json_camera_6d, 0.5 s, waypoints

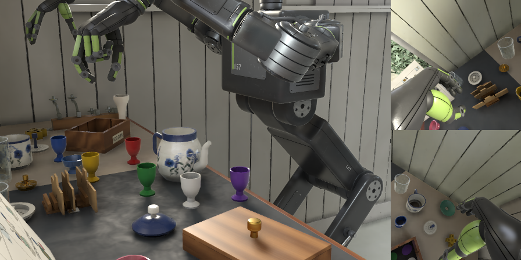R -382 -249 1221, 2 97 25, -93 10 -34, 96, tips 15 -12 123, 21 106 124, 4 106 125, -13 107 122, -28 104 102. L -179 -104 842, -2 97 23, 88 -9 46, 24, tips 15 -25 125, 24 -63 126, 7 -66 126, -10 -40 66, -21 -39 60. Base. Camera 363, -1 -97 -25
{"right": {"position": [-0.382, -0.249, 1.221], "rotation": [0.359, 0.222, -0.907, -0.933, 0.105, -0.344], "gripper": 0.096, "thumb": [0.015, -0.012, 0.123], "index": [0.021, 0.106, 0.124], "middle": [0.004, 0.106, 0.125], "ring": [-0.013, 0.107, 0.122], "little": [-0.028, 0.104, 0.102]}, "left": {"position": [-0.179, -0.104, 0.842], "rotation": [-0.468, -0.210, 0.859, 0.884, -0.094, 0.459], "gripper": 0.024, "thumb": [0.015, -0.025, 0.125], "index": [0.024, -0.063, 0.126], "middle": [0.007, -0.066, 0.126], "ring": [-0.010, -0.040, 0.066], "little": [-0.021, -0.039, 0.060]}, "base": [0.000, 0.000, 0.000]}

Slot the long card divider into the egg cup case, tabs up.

{"right": {"position": [-0.426, -0.249, 1.233], "rotation": [0.336, 0.226, -0.914, -0.942, 0.096, -0.322], "gripper": 0.096, "thumb": [0.015, -0.012, 0.123], "index": [0.021, 0.106, 0.124], "middle": [0.004, 0.106, 0.125], "ring": [-0.013, 0.107, 0.122], "little": [-0.028, 0.104, 0.102]}, "left": {"position": [-0.212, -0.004, 0.879], "rotation": [-0.446, -0.211, 0.870, 0.894, -0.059, 0.444], "gripper": 0.003, "thumb": [0.016, -0.041, 0.122], "index": [0.023, -0.055, 0.124], "middle": [0.007, -0.056, 0.124], "ring": [-0.010, -0.040, 0.064], "little": [-0.021, -0.039, 0.059]}, "base": [0.000, 0.000, 0.000]}
